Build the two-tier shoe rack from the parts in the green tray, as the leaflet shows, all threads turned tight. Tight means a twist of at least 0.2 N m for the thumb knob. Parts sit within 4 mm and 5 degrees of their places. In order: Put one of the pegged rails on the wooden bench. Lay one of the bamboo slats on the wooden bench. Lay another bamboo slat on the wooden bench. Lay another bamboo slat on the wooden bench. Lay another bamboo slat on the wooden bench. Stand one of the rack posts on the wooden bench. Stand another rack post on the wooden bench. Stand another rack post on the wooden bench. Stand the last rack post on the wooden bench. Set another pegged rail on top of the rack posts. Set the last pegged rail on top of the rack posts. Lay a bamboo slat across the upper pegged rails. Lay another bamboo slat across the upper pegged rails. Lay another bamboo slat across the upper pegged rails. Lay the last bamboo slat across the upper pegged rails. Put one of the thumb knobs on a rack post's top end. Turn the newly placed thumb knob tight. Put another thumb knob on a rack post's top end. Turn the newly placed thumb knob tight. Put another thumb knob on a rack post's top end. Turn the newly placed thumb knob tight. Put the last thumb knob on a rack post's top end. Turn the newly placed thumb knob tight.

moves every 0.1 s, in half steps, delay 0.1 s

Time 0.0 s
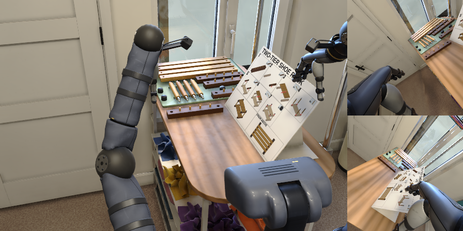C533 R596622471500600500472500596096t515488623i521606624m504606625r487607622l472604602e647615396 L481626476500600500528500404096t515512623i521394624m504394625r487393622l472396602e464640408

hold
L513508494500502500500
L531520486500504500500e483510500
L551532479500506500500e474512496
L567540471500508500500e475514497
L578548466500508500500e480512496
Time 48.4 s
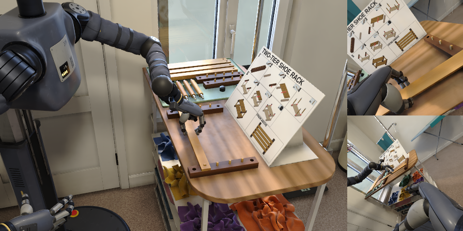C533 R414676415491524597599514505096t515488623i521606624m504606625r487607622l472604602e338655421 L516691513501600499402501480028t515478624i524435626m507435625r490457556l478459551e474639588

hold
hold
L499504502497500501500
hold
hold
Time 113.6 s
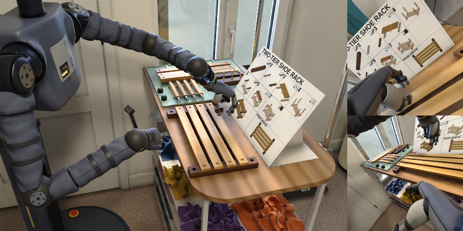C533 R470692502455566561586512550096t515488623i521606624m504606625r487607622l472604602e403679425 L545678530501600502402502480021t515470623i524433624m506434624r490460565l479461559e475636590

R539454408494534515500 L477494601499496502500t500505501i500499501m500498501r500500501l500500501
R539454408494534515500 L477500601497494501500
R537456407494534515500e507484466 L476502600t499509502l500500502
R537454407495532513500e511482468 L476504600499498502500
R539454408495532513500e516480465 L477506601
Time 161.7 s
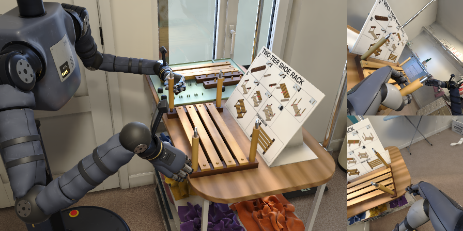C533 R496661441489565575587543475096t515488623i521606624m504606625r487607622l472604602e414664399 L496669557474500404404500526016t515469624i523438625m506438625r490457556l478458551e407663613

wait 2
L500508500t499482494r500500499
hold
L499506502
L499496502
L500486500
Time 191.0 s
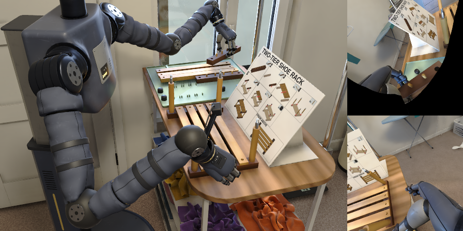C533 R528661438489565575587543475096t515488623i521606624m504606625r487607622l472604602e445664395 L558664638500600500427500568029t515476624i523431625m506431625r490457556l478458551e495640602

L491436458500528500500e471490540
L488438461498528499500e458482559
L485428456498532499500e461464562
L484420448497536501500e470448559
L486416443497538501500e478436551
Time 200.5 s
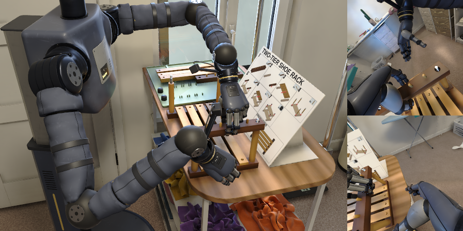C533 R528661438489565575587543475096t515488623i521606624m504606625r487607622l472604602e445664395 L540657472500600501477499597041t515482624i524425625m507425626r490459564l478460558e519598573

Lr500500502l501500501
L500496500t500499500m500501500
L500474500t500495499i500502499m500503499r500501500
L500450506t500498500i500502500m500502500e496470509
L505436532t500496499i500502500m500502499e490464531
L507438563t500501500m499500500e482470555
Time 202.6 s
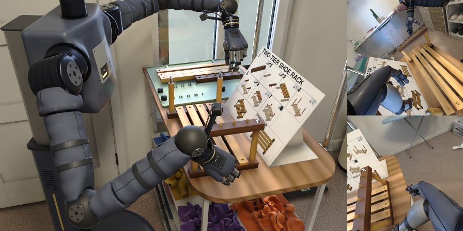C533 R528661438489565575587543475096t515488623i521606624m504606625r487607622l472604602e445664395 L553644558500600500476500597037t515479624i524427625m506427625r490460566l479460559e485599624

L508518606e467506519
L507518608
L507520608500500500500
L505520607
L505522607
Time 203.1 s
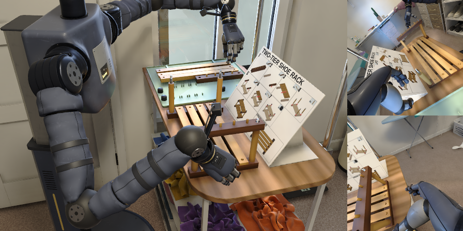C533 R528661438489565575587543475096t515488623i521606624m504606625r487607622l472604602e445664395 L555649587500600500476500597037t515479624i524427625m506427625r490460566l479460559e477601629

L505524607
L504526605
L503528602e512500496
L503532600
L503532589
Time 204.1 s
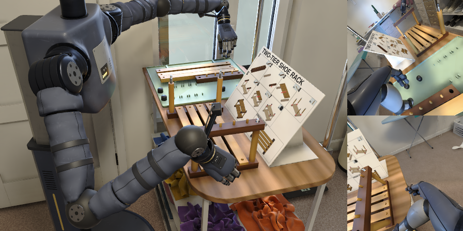C533 R528661438489565575587543475096t515488623i521606624m504606625r487607622l472604602e445664395 L556665632500600500476500597037t515479624i524427625m506427625r490460566l479460559e483606625

hold
hold
hold
R500508500e500508500 L499508502e500506500
R500524500e500524500 L500524500e500522500
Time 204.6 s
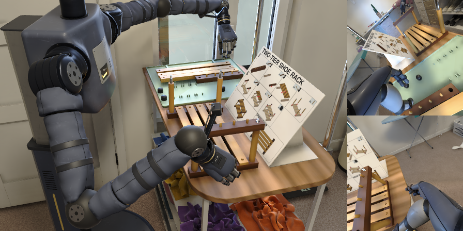C533 R528661438489565575587543475096t515488623i521606624m504606625r487607622l472604602e445664395 L556665632500600500476500597037t515479624i524427625m506427625r490460566l479460559e484607625

R500542500e498538499 L500540500e501538498
R500552500e496546500 L500550500e503546499
R500550500e497546501 L500552500e503548499
R500546500e499544502 L500548500e501546498
R500542500e500542500 L500542500e500542500
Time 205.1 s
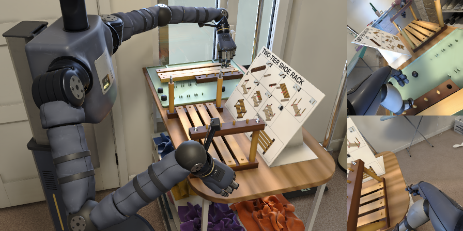C533 R528673438489565575587543475096t515488623i521606624m504606625r487607622l472604602e445674396 L556677632500600500476500597037t515479624i524427625m506427625r490460566l479460559e484616624

R500540500e500542500 L498540499e500540500
R500532500e505538498 L498532499e499538502
R500518500e507528498 L500516500e499526502
hold
hold
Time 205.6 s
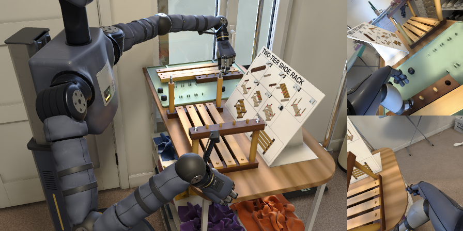C533 R528681438489565575586543475096t515488623i521606624m504606625r487607622l472604602e445684395 L556685632500600500476500597037t515479624i524427625m506427625r490460566l479460559e484626625

hold
hold
L498518499
L499532497500502500500
L499532497
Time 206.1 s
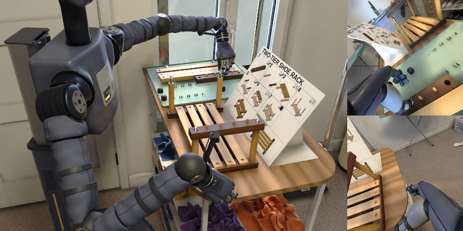C533 R528681438489565575587543475096t515488623i521606624m504606625r487607622l472604602e445684395 L556687632500600500477500597037t515479624i524427625m506427625r490460566l479460559e484627625

L500524500
L500516500
L501512498
L500508496
L501508492
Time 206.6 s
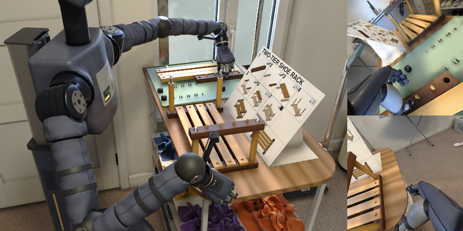C533 R528681438489565575587543475096t515488623i521606624m504606625r487607622l472604602e445684395 L556691631500600500477500597038t515481624i524427625m506427625r490460566l479460559e485629623

R502500501 L504508491
L503508486t501496500
L503508486
L503506488t501493500
L502500494
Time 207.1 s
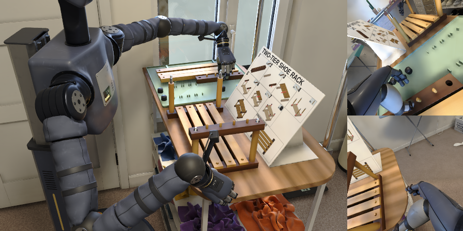C533 R528681438489565575587543475096t515488623i521606624m504606625r487607622l472604602e445684395 L556691629500600501477499597041t515484624i524427625m506427625r490460566l479460559e484629624

L500490500t501493500
L498478510t501495500
L494468521t500501500
L492470527t499503500
L492478525
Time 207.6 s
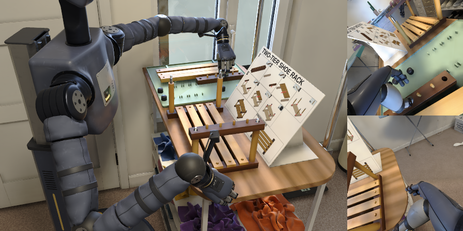C533 R528681438489565575587543475096t515488623i521606624m504606625r487607622l472604602e445684395 L556687631500600500477500597035t516477624i524427625m506427625r490460566l479460559e484628625

L497490514
L500498504t500501500
hold
hold
L497518503500496500500
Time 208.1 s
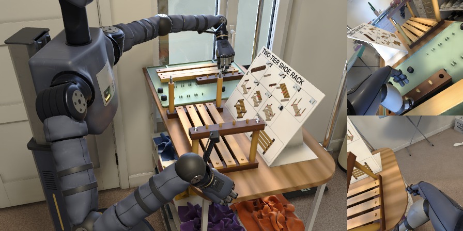C533 R528681438489565575587543475096t515488623i521606624m504606625r487607622l472604602e445684395 L555685634500600500477500597037t515479624i524427625m506427625r490460566l479460559e485627624

L498538506499494502500
L499544504
L501538498500498500500
L502528494
L500520494
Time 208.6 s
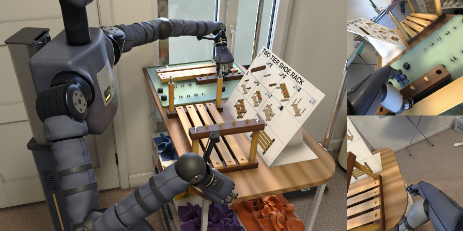C533 R528681438489565575587543475096t515488623i521606624m504606625r487607622l472604602e445684395 L555694634499600500474500597037t515479624i524427625m506427625r490460566l479460559e486630623

L500512496
hold
L500500500
Lt500496500i500504500m500503500
Lt500495500m500504500
Lt500499500i500504500
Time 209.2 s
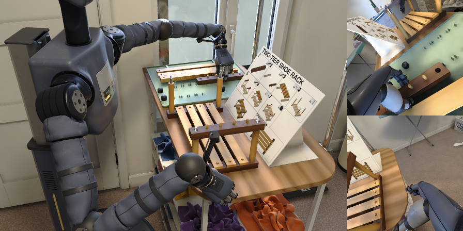C533 R528681438489565575587543475096t515488623i521606624m504606625r487607622l472604602e445684395 L555696634499600500474500597034t515478624i524429625m506428625r490460566l479460559e486632623

Lt500502500m500504500
Lt500499500i499500500m500499500
Lt500492499i500501500m500501500
Lt501487498i500504499m500503499r500500497l500500497
Lt501486497i500506498m500505498
Lt501488497i499507498m500506498r500500497
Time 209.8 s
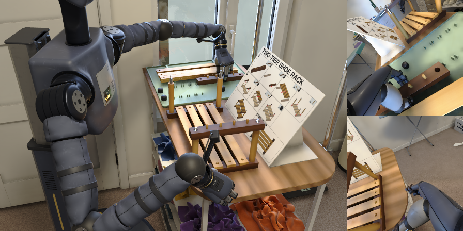C533 R528681438489565575587543475096t515488623i521606624m504606625r487607622l472604602e445684395 L555696634499600500474500597030t515476624i524431625m506430625r490460564l479460558e486632623

L501492498t501488497i499508498m500507498r500500497l501499498
L500484500l501499498
L500472500r500500497l500499498
L500462500t501487497i499507499r500500497l500500498e495476507
L498450499
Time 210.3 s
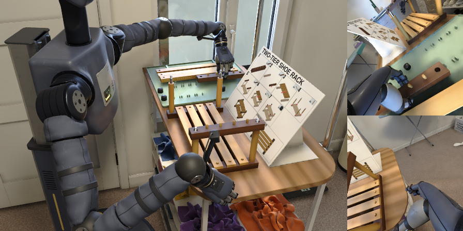C533 R528681438489565575587543475096t515488623i521606624m504606625r487607622l472604602e445684395 L555692634499600500474500597029t515476624i524432625m507431625r490460560l479459554e485630624

L498446499r500499498l500499498
L500464500
hold
Lr499499499l500500499
L500500500
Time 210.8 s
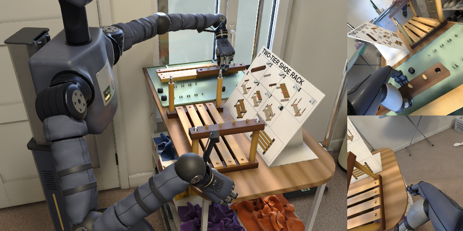C533 R528681438489565575587543475096t515488623i521606624m504606625r487607622l472604602e445684395 L555683634499600500474500597029t515476624i524432625m507431625r490459557l478458552e483626625

L497496497
L491482484r500498499
L485466466
L474452447
L466446433500502500500
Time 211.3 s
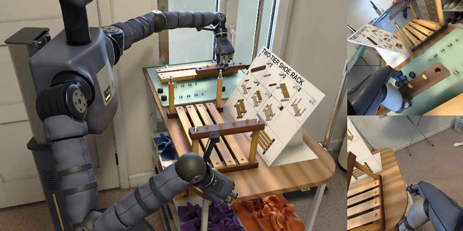C533 R528681438489565575587543475096t515488623i521606624m504606625r487607622l472604602e445684395 L553679629499600500474500597029t515476624i524432625m507431625r490457556l478458551e479624628

L463444425
L462444421
L461444418
L461444418500500500500
L461446418
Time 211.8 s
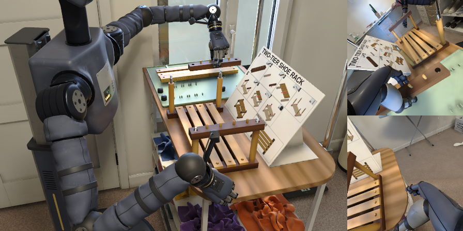C533 R528681438489565575587543475096t515488623i521606624m504606625r487607622l472604602e445684395 L543664608500600501475499597029t515476624i524432625m507431625r490457556l478458551e464620635

L461446418499502502500
L461446418
L461446418
L461446418
L461448418
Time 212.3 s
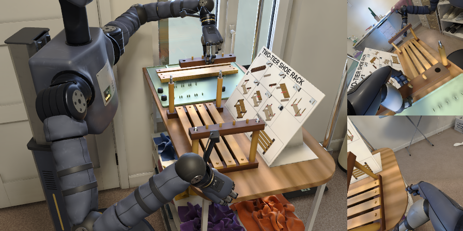C533 R528681438489565575587543475096t515488623i521606624m504606625r487607622l472604602e445684395 L533649586499600501476499597029t515476624i524432625m507431625r490457556l478458551e459619636

L461456418502502501500
L461468420
L466488428499502502500
Re501500498 L471506441e510492497
L482522463499502502500
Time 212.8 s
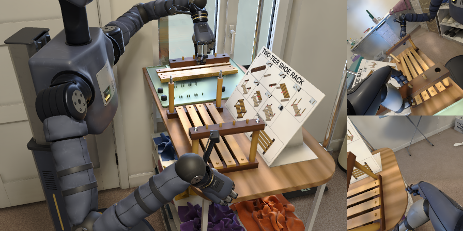C533 R528681438489565575587543475096t515488623i521606624m504606625r487607622l472604602e445684395 L523642565499600502477498597029t515476624i524432625m507431625r490457556l478458551e462618635

L490528481
L497522492
Lt502487497
hold
hold
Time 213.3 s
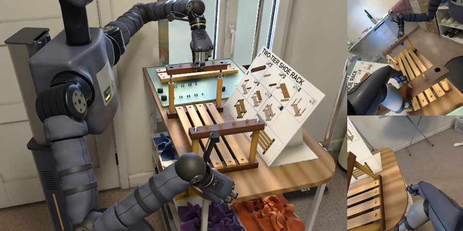C533 R528681438489565575587543475096t515488623i521606624m504606625r487607622l472604602e445684395 L521647561498600502478498597029t515476624i524432625m507431625r490457556l478458551e462617635

L498502499498500499500
L498506499496498499500
L497508501
L497508501
L500514500
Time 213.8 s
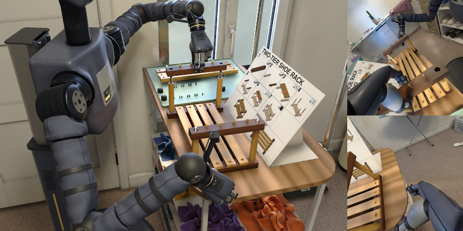C533 R528681438489565575587543475096t515488623i521606624m504606625r487607622l472604602e445684395 L521648561499600500477500597029t516476624i524432625m507431625r490457556l478458551e461618635

L500520500
L500514500
hold
L498500499
hold
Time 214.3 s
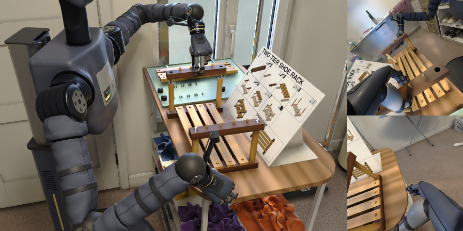C533 R528681438489565575587543475096t515488623i521606624m504606625r487607622l472604602e445684395 L521651561499600500477500597029t516476624i524432625m507431625r490457556l478458551e460618636

L500502500
L500514500
L500524500
L500526500
L500522500t501490498i499506499m499504499
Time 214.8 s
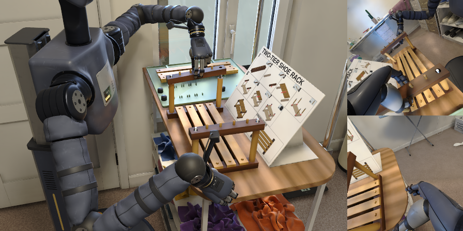C533 R528681438489565575587543475096t515488623i521606624m504606625r487607622l472604602e445684395 L521655561499600500477499597029t516476624i524432625m507431625r490457556l478458551e460619636

L500512500t500497500i500502500m500501500
Lt500501500i500499500m500499500
Lt500502500i500498500m500498500
L500500500t500503500i500496500m500497500
Lt500504500i500496500m500496500
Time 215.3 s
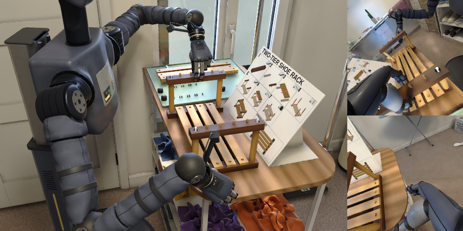C533 R528681438489565575587543475096t515488623i521606624m504606625r487607622l472604602e445684395 L521657561499600500477500597033t515478625i524430626m506429625r490457556l478458551e459619636

Li500496500m500496500r500502504l500501501
Lr500501503l501502505
Lr500502507l500501504
Ll500501503
Lr500500504l500500502
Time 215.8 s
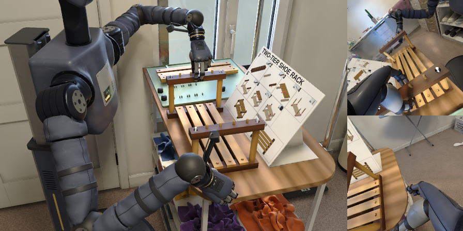C533 R528681438489565575587543475096t515488623i521606624m504606625r487607622l472604602e445684395 L521657561499600500477500597041t515482625i524425626m507425625r490459562l478460555e459619636

Lr500500502
Lr500500502l501500502
hold
Ll500500502
L498496499t500499500i500501500m500501500r500500501
L500474500l500500501
L500452500500494500500
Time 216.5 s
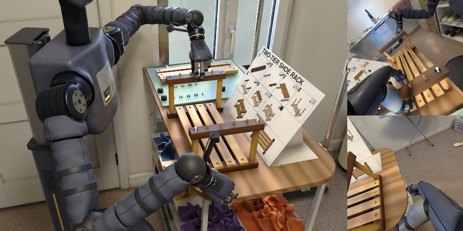C533 R528681438489565575587543475096t515488623i521606624m504606625r487607622l472604602e445684395 L520656561499600500477499597041t515481625i524425626m507425625r490460566l478460559e459619636

L500448504500474500500
L501456509500456500500
L500468511500448500500
L502478512500446500500
L503486514502446501500
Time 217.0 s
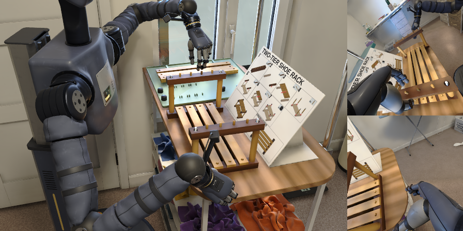C533 R528681438489565575587543475096t515488623i521606624m504606625r487607622l472604602e445684395 L521645563499600500447499585040t515481625i524426626m506426625r490460566l478461559e456618637

L503490514502446501500
L501490513500444500500
L500492515500444500500
L502494518500446500500
L503496519500446500500
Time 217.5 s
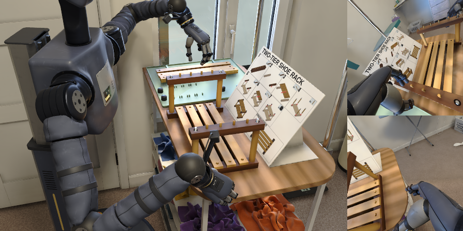C533 R528681438489565575587543475096t515488623i521606624m504606625r487607622l472604602e445684395 L521642567499600499412499548040t515481625i524426626m506426625r490460566l478461559e452618638

L503496520502446501500
L503496525502446501500
L504500534502446501500
L504506545502444501500
L505516558500444500500
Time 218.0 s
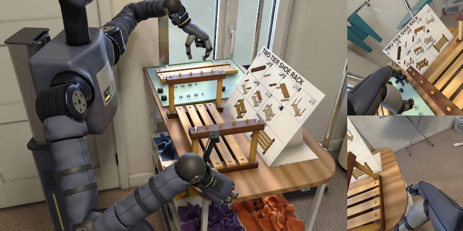C533 R528681438489565575587543475096t515488623i521606624m504606625r487607622l472604602e445684395 L522642575499600499400499499040t515481625i524426626m506426625r490460566l478461559e453618637

L507524569500446500500
L509532576502446501500
L508536578502446501500
L509538576503446499500
L509538576503446499500
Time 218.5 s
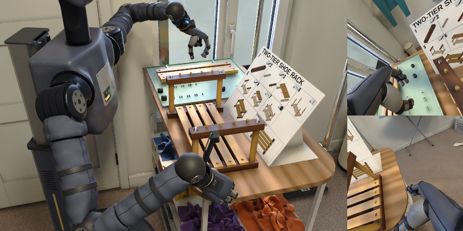C533 R528681438489565575587543475096t515488623i521606624m504606625r487607622l472604602e445684395 L524649594499600499414498450040t515481625i524426626m506426625r490460566l478461559e448619638

L509540576502446501500
L509540576502446501500
L509540575502446501500
L510540573503446499500
L509542570503446499500
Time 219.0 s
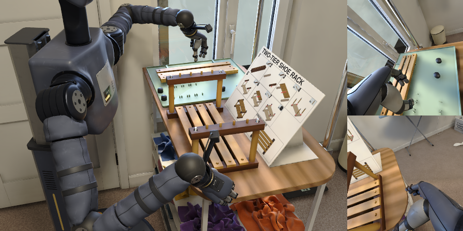C533 R528681438489565575587543475096t515488623i521606624m504606625r487607622l472604602e445684395 L527660615499600499449499414040t515481625i524426626m506426625r490460566l478461559e447619638

L509544570502446501500
L509546570502446501500
L508548568500446500500
L507550563501448498500
L507550559503450499500
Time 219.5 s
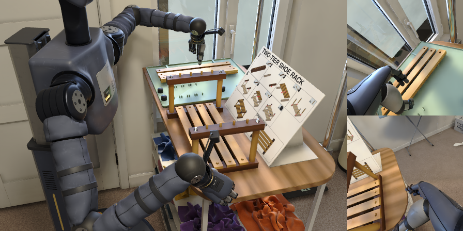C533 R528681438489565575587543475096t515488623i521606624m504606625r487607622l472604602e445684395 L529673633500600499498499400040t515481625i524426626m506426625r490460566l478461559e452620637

L507546543502460501500
Re500500500 L504542527502472501500e526502495
L501524513500484500500
L500504504501494498500
hold
